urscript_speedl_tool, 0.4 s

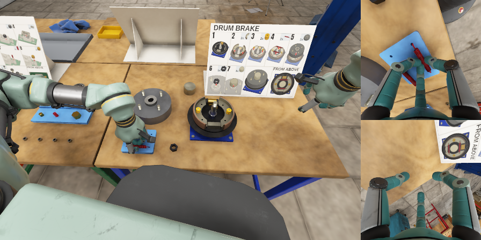R 434 403 368, 18 91 38, 79 -36 50, 56, tips 0 -36 146, 31 18 147, -31 18 147. L -161 539 283, 0 100 0, -4 0 -100, 5, tips 0 17 147, 6 -4 146, -6 -5 146. Base. Head 13 54. Camera 568, 0 81 59, 100 0 0

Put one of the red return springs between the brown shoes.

speedl(in_tool([0.000, 0.000, 0.000, 0.00, 0.00, 0.00]), a=5) # right
rq_move(156) # right
set_thumb([0.000, 0.000, 0.000]) # right
set_index([0.000, 0.000, 0.000]) # right
set_middle([0.000, 0.000, 0.000]) # right
speedl(in_tool([-0.001, -0.001, -0.019, 0.00, 0.00, 0.00]), a=5) # left
rq_move(255) # left
set_thumb([0.000, 0.000, 0.000]) # left
set_index([0.000, 0.000, 0.000]) # left
set_middle([0.000, 0.000, 0.000]) # left
set_base([0.000, 0.000, 0.000])
set_head([0.00, 0.00])
